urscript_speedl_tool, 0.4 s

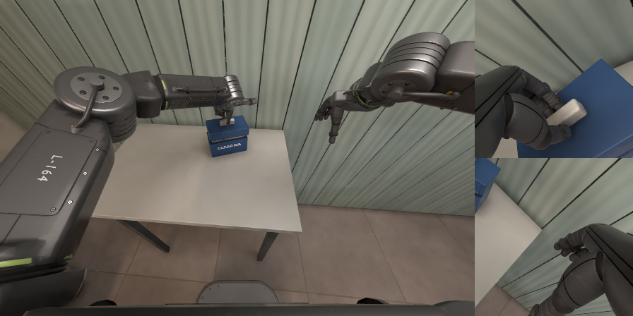R 237 262 349, 0 100 0, 0 0 100, 81, tips 13 -10 103, 18 89 104, 3 90 105, -11 90 102, -24 88 86. L -43 375 545, -3 100 6, 30 6 -95, 11, tips 12 -26 104, 20 -49 106, 5 -50 105, -8 -35 47, -18 -35 43. Base. Camera 526, 0 74 67, 100 0 0

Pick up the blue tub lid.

speedl(in_tool([0.000, 0.000, 0.000, 0.00, 0.00, 0.00]), a=5) # right
rq_move(0) # right
set_thumb([0.000, 0.000, 0.000]) # right
set_index([0.000, 0.000, 0.000]) # right
set_middle([0.000, 0.000, 0.000]) # right
set_ring([0.000, 0.000, 0.000]) # right
set_little([0.000, 0.000, 0.000]) # right
speedl(in_tool([0.003, 0.005, 0.024, 0.03, -0.03, 0.00]), a=5) # left
rq_move(255) # left
set_thumb([0.000, 0.000, 0.000]) # left
set_index([0.000, 0.000, 0.000]) # left
set_middle([0.000, 0.000, 0.000]) # left
set_ring([0.000, 0.000, 0.000]) # left
set_little([0.000, 0.000, 0.000]) # left
set_base([0.000, 0.000, 0.000])
